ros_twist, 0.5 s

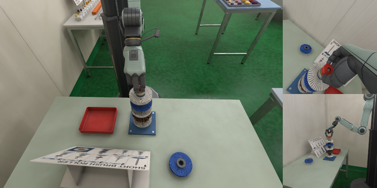R 490 -262 336, -1 0 -100, 81 -58 -1, 37, tips 25 29 148, 30 85 150, 7 84 149, -13 48 74. Base. Camera 868 -500 783, -55 36 -75, 58 81 -4

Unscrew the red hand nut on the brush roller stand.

twist: {linear: {x: 0.001, y: -0.001, z: -0.001}, angular: {x: -0.01, y: -0.01, z: 1.43}}
gripper: {position: 0.022}
thumb: {thumb_x: -0.006, thumb_y: -0.020, thumb_z: 0.009}
index: {index_x: 0.003, index_y: 0.014, index_z: 0.004}
middle: {middle_x: 0.000, middle_y: 0.009, middle_z: 0.006}
ring: {ring_x: 0.000, ring_y: 0.004, ring_z: -0.010}
cmd_vel: {linear: {x: 0.000, y: 0.000}, angular: {z: 0.000}}
